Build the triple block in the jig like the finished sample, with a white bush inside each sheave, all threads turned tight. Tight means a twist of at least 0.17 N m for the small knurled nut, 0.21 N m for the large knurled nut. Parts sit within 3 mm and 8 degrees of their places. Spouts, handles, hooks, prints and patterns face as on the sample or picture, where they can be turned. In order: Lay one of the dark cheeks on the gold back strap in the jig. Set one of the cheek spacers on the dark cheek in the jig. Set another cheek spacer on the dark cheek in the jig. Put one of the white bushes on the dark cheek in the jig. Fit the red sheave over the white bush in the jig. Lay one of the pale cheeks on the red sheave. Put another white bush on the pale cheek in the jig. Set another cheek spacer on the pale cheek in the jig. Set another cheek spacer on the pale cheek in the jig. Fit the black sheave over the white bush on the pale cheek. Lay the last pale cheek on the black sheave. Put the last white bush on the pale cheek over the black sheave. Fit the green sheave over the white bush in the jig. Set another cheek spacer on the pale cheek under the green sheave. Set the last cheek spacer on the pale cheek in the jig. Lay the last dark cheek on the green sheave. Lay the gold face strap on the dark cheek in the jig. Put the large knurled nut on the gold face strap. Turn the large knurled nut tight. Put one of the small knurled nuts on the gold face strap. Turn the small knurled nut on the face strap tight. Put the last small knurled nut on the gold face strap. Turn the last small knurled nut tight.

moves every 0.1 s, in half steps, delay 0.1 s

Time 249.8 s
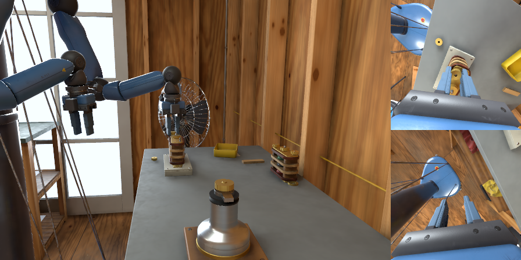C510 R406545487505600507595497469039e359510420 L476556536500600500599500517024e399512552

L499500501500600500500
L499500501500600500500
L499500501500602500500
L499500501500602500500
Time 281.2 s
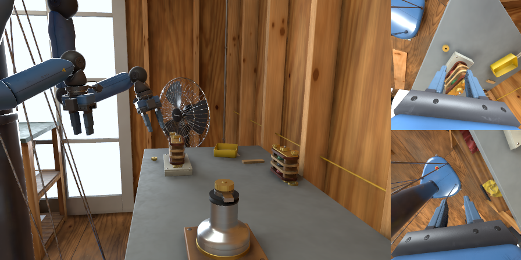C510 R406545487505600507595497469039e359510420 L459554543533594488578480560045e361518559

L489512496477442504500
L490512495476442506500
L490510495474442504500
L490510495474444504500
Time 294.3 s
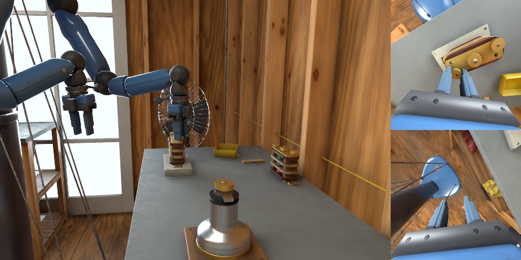C510 R406545487505600507595497469039e359510420 L485556513500600500566500576024e411505541

L500500503500608500500
L500500503500608500500
L500500503501608499500
L500500503501608499500
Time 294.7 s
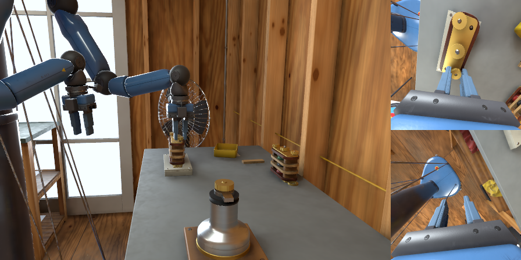C510 R406545487505600507595497469039e359510420 L485556513500600500600500502024e411505541

L500500503500608500500
L500500503500608500500
L500500503501610499500
L500500503501610499500
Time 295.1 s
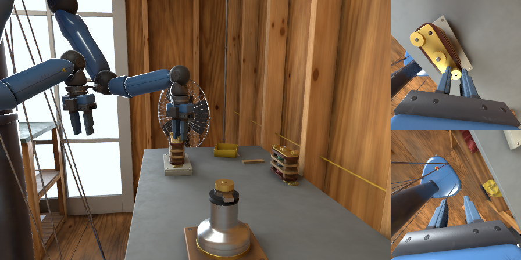C510 R406545487505600507595497469039e359510420 L485556513500600500569500428024e411505541

L500500503500608500510
L500500503500608500500
L500500503500584500500
L500500503500540500500
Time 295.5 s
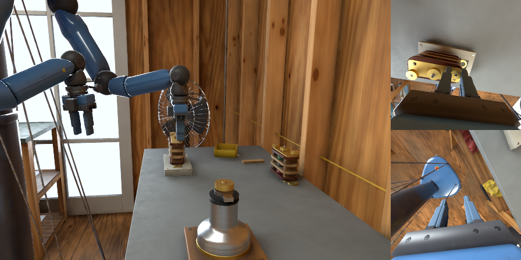C510 R406545487505600507595497469039e359510420 L485556513500600500495500400024e411505541

L500500503500486500500
L500498500501432499500
L499498499501400499500
L499500499500392500500
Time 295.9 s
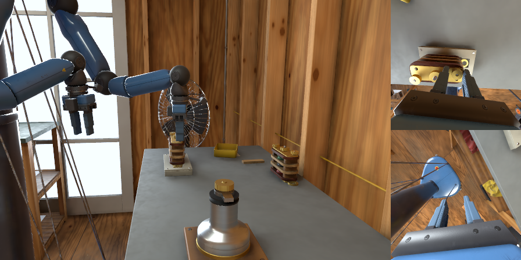C510 R406545487505600507595497469039e359510420 L485556513500600500520500402034e410505541

L500500500500390500500
L503498500500390500500
L500498500500392500500
L500500500500392500500
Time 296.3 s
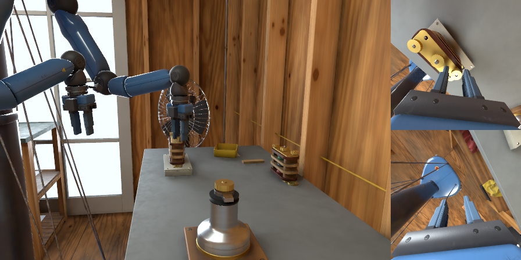C510 R406545487505600507595497469039e359510420 L485556513500600500580500440034e411505541

L500500500500392500500
L500500500500392500500
L500500500500390500500
L500500500500390500500
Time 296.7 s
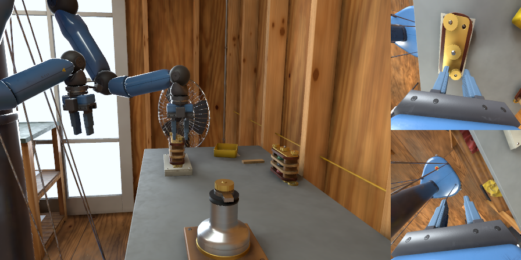C510 R406545487505600507595497469039e359510420 L485556513500600500596500529034e411505541

L500498500500392500500
L500498500500392500500
L500500500500392500500
L500500500500392500500
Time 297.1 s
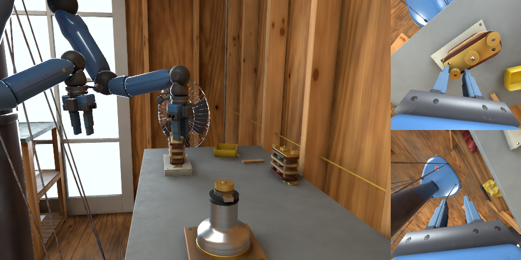C510 R406545487505600507595497469039e359510420 L485556513500600500542500591034e411505541

L499500499500392500500
L499498499500390500500
L499498501500390500500
L499500501500392500500
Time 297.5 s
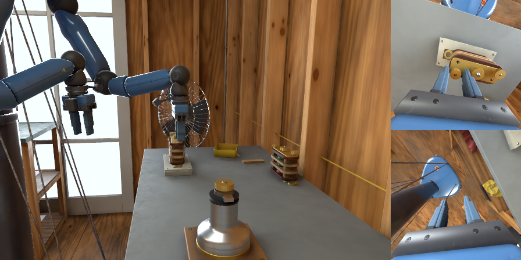C510 R406545487505600507595497469039e359510420 L485556513500600500471500596034e411505541

L500500500500392500500
L500500500500392500500
L500500500500392500500
L500500500500392500500
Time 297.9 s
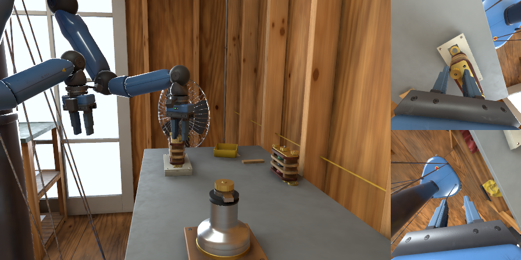C510 R406545487505600507595497469039e359510420 L485556513500600500406500533034e411505541

L500500500500390500500
L500498500500392500500
L500498500500392500486
L500500500501390499500
